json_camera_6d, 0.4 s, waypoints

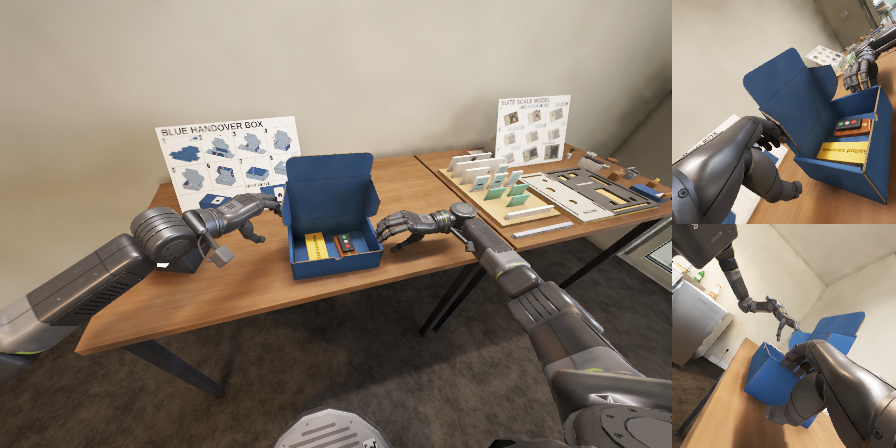R 148 56 636, -75 56 34, -63 -45 -63, 64, tips 15 8 125, 21 86 125, 4 88 126, -13 83 121, -28 88 109. L -163 3 554, 26 35 90, -50 85 -18, 62, tips 15 -8 124, 20 -84 125, 4 -85 126, -12 -86 121, -27 -86 110. Base. Head -14 39. Camera 1333, 2 -72 -69
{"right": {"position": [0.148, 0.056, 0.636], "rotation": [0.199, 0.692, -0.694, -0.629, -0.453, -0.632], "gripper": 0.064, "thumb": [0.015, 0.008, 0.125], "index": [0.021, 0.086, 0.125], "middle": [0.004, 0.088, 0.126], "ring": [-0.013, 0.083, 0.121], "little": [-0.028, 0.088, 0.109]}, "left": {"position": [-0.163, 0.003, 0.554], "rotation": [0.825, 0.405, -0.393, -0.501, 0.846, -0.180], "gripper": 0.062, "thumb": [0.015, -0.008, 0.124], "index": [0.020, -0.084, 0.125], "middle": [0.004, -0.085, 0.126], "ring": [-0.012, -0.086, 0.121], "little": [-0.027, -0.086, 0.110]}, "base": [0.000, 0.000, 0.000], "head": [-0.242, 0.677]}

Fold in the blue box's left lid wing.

{"right": {"position": [0.149, 0.064, 0.643], "rotation": [0.201, 0.681, -0.705, -0.652, -0.444, -0.615], "gripper": 0.048, "thumb": [0.015, 0.008, 0.125], "index": [0.021, 0.069, 0.124], "middle": [0.004, 0.066, 0.121], "ring": [-0.013, 0.092, 0.121], "little": [-0.027, 0.088, 0.109]}, "left": {"position": [-0.114, -0.014, 0.569], "rotation": [0.923, 0.286, -0.258, -0.323, 0.940, -0.114], "gripper": 0.062, "thumb": [0.015, -0.008, 0.124], "index": [0.022, -0.086, 0.126], "middle": [0.004, -0.085, 0.126], "ring": [-0.012, -0.085, 0.121], "little": [-0.028, -0.088, 0.109]}, "base": [0.000, 0.000, 0.000], "head": [-0.241, 0.677]}
